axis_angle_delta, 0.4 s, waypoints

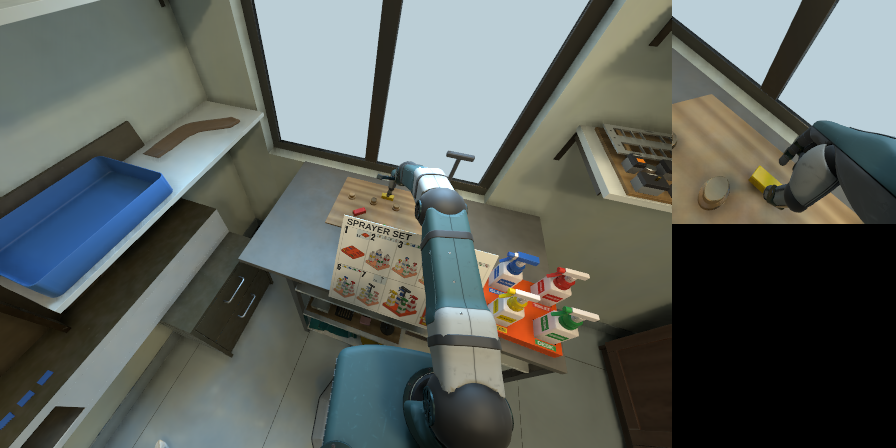R 825 104 59, 1 15 -99, 100 -10 0, 19, tips 15 23 124, 16 71 125, 6 43 74. Base. Camera 14 187 825, 60 11 -79, 19 -98 0

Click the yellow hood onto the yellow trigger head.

position: 0.0 -0.1 -3.3; gripper: 1.3; thumb: 0.0 0.5 0.0; index: -0.1 -0.4 0.0; middle: 0.0 0.0 0.0
base: 0.0 0.0 0.0
